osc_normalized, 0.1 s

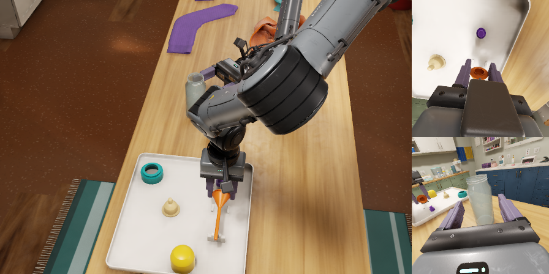R 371 -15 84, 70 71 0, 71 -70 0, 78. L 289 329 56, 0 -5 -100, -100 0 0, 41. Camera 235 1058 947, 9 -71 -70, -99 -13 0

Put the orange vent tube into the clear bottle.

[0.042, 0.042, -0.002, 0.000, 0.000, 0.000, -0.66, 0.021, -0.066, 0.092, -0.087, 0.003, 0.021, 0.17]
